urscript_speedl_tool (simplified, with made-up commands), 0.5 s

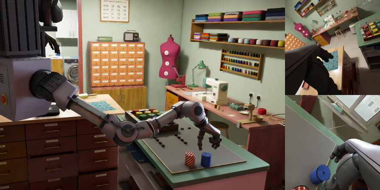R 327 532 1170, 0 100 -1, 94 0 35, 59, tips 15 9 124, 24 84 126, 5 84 125, -11 40 66, -27 38 60. L -598 167 1755, 0 100 0, -64 0 -77, 96, tips 15 12 123, 26 -105 124, 5 -106 125, -16 -106 122, -40 -102 103. Base. Camera 1545, 1 24 97, 100 -3 0

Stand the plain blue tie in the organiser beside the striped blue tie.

right: speedl(in_tool([0.005, 0.002, 0.087, -0.01, 0.02, 0.00]), a=5)
right: rq_move(122)
right: set_thumb([0.000, 0.012, 0.000])
right: set_index([0.000, -0.007, 0.000])
right: set_middle([0.000, -0.010, 0.000])
right: set_ring([0.000, 0.000, 0.000])
right: set_little([0.000, 0.000, 0.000])
left: speedl(in_tool([0.000, 0.000, 0.000, 0.00, 0.00, 0.00]), a=5)
left: rq_move(0)
left: set_thumb([0.000, 0.000, 0.000])
left: set_index([0.000, 0.000, 0.000])
left: set_middle([0.000, 0.000, 0.000])
left: set_ring([0.000, 0.000, 0.000])
left: set_little([0.000, 0.000, 0.000])
set_base([0.000, 0.000, 0.000])
